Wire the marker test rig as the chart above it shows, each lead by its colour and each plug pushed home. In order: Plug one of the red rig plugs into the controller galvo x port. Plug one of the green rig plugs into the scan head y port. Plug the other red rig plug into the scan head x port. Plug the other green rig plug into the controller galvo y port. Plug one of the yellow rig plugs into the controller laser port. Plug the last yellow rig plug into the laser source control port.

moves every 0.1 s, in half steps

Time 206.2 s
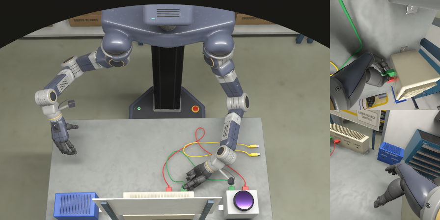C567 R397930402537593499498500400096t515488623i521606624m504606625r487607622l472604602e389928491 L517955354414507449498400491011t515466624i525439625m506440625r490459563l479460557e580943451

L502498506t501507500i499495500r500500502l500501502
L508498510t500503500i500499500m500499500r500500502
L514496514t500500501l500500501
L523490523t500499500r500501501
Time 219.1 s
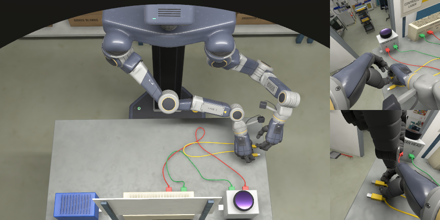C567 R595963393541590486489489401015t515531624i524560626m507562625r490540566l478539560e498913440 L597930400463593501501500600021t515471624i524435625m506435625r490460566l478461560e607930485

Rt500504500m500495500
Rt500504500i500496500m500495500
R498502504t500499500i500501500m499494500
R498502504502500500500m499494500
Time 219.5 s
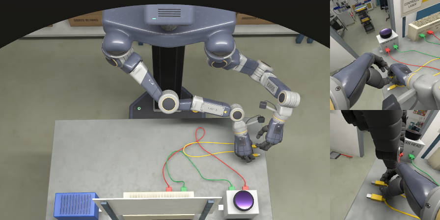C567 R595963393541590485489488401010t515532625i524557626m507558626r490540566l478539560e498913440 L597930400463593501501500600021t515471624i524435625m506435625r490460566l478461560e607930485

Rm500494500
R496502504t500505499i500498500m500498499
R496494506t501513497i499495499m500496498r500500498l501500498
R496480504t501518494i498492497m499493495r500500497
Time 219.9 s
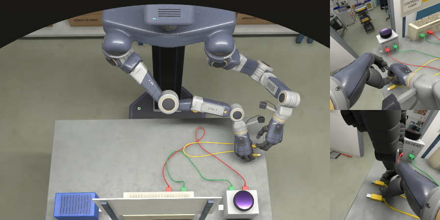C567 R595963394541590486489489401008t515533625i524557626m507555626r490540566l479539559e498913439 L597930400463593501501500600021t515471624i524435625m506435625r490460566l478461560e607930485

R494454502t501516495m499493496r500500497l501500497
R488438500t501512496i499494498m499494497r500500497
R488442500r500500497l501500497
R490458502r500500497e496486486
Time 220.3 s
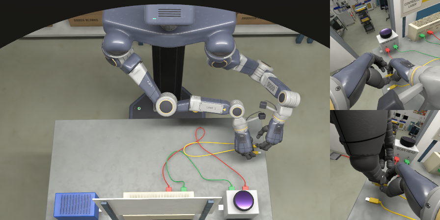C567 R593952393541590486489489401007t515534624i524557625m506555625r490540562l479539556e496912436 L597930400463593501501500600021t515471624i524435625m506435625r490460566l478461560e607930485

R494476504t501513496r500500497l500500498e500488492
Rr500501497l500500498
Rl500500498
Rr500501498l500501498
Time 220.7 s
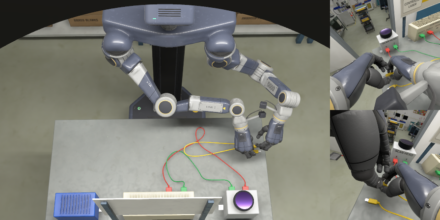C567 R593949394541590486489490401007t515534624i524557625m506555625r490541558l479540553e496911435 L597930400463593501501500600021t515471624i524435625m506435625r490460566l478461560e606930485

hold
hold
R484498499502504496500r499501499l500501499
R468498495506508494500
R446500492512514490500
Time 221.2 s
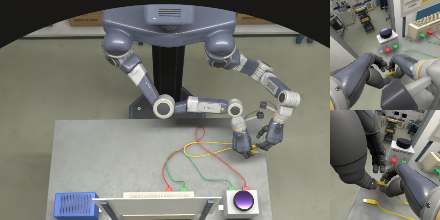C567 R590949393543589487486492401007t515534624i524557625m506555625r490542556l478541551e493913433 L597930400463593501501500600021t515471624i524435625m506435625r490460566l478461560e606930485

R428500488517520483500r500502499
R415500485519522481500i499493498
R409500485519524481500t501515495i499492497m500493496e427540482
R409502485519524481500t502517494m500492496
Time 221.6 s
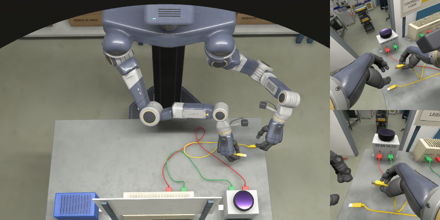C567 R573949389552585491470508405007t515534624i524557626m506555625r490543556l478541551e478922428 L597930399463593501501500600021t515471624i524435625m506435625r490460566l478461560e606930485

R409502485521524481500t502518494i498491497m499491496
R409502485521526481500i498492497
R409502485521526481500
R410502487521524481500e438534514
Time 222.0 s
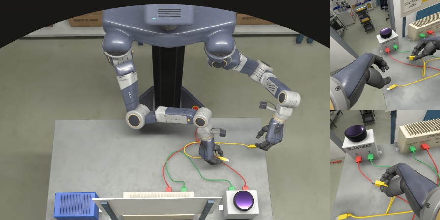C567 R554949386563578493455528415007t515534624i524556625m506555625r490543556l478541551e463932430 L597930400463593501501500600021t515471624i524435625m506435625r490460566l478461560e606930485

R410500487521524481500
R409500485519524481500
R411502485519524481500
R412502487521524481500t501516495i498493497m500493496
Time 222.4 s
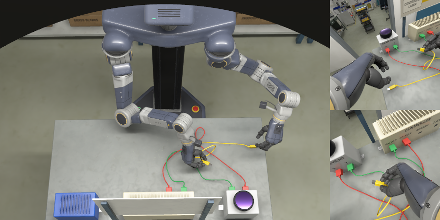C567 R534949382572569492447548430007t515534624i524556625m506555625r490543556l478541551e451939436 L597930400463593501501500600021t515471624i524435625m506435625r490460566l478461560e606930485

R412500487521524481500t501513496i499494498m500494497
R412500487519524481500e461520529
R412502487519524481500
R409502485521524481500
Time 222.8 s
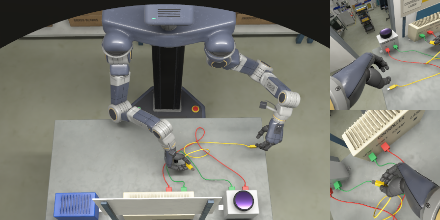C567 R515949378580559488444566450007t515534624i524556625m506555625r490543556l478541551e442944443 L597930400463593501501500600021t515471624i524435625m506435625r490460566l478461560e606930485

R412502487521524481500
R412500487519524481500
R412500487519524481500
R412500487521524481500
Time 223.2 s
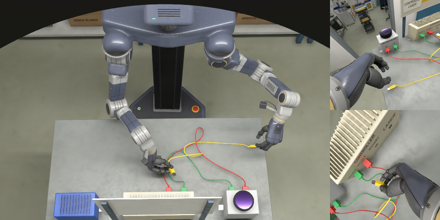C567 R496949374585550481447580472007t515533624i524556625m506555625r490543556l478541551e438947449 L597930400463593501501500600021t515471624i524435625m506435625r490460566l478461560e606930485

R412502487521524481500
R412502487519524481500e478500507
R414502489519524481500e476498503
R412500487521524481500
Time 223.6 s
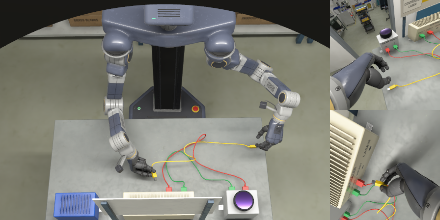C567 R477949370587541472456590494007t515533624i524556625m506555625r490543556l478541551e434947450 L597930400463593501501500600021t515471624i524435625m506435625r490460566l478461560e606930485

R416502487521524481500
R427508484517520483500
R441514480512516488500
R463524477508510494500
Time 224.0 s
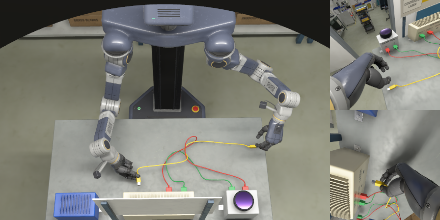C567 R461951366587534464468594513007t515534624i524556625m506555625r490543556l478541551e431946449 L597930400463593501501500600021t515471624i524435625m506435625r490460566l478461560e607930485

R483530475504506498500
R493526478
R498518488t501514496
R500508496t501513496
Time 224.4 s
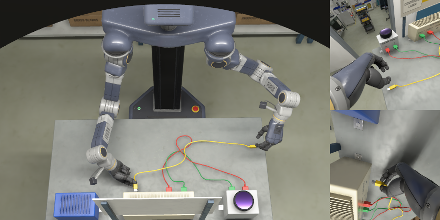C567 R459957361586534463469594515007t515533624i524556625m506555625r490543556l478541551e430945447 L597930399463593501501500600021t515471624i524435625m506435625r490460566l478461560e607930485

hold
hold
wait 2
R498498502500500498500
hold
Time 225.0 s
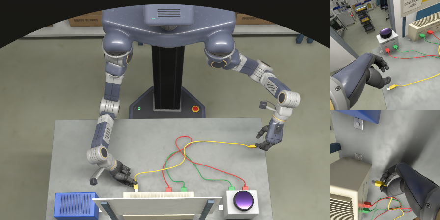C567 R460957361586534463470594515007t515533624i524556625m506555625r490543556l478541551e431945447 L597930400463593501501500600021t515471624i524435625m506435625r490460566l478461560e607930485

hold
hold
R498498498506506502500
R496498494514514502500
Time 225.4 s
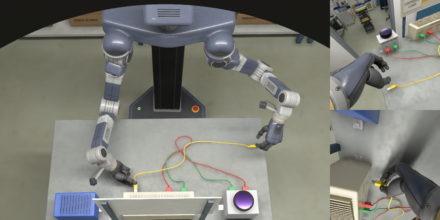C567 R459957360586535462470594517007t515533624i524556625m506555625r490543556l478541551e431945447 L597930400463593501501500600021t515471624i524435625m506435625r490460566l478461560e607930485

R496496492518516501500
R498496492516514502500
R498498496510510502500
R498498500
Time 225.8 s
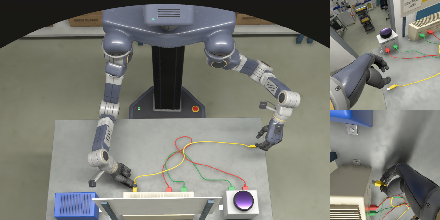C567 R459957358581540457471591531007t515533624i524556625m506555625r490543556l478541551e431942443 L597930399463593501501500600021t515471624i524435625m506435625r490460566l478461560e607930485

hold
hold
hold
R498500502494498494500
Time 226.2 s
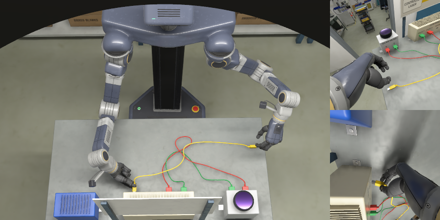C567 R459957358581540457471591530007t515533624i524556625m506555625r490543556l478541551e431942443 L597930400463593501501500600021t515471624i524435625m506435625r490460566l478461560e607930485

R498502502490496486500
R498502502485496480500
R498502500481496479500
R498504502483496481500
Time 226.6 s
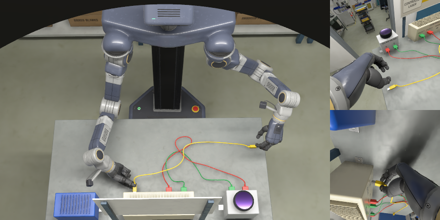C567 R459957358587523456484597519007t515533624i524556625m506555625r490543556l478541551e431945447 L597930400463593501501500600021t515471624i524435625m506435625r490460566l478461560e607930485

R498502502488498484500
R498500502492498492500
hold
hold
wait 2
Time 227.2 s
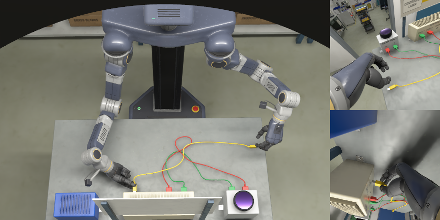C567 R459957358588516456489598514007t515533624i524556625m506555625r490543556l478541551e432946449 L597930400463593501501500600021t515471624i524435625m506435625r490460566l478461560e607930485

R500496500494500500500
R500494498488500500500
R500494496488502500500
R500494494490502500500
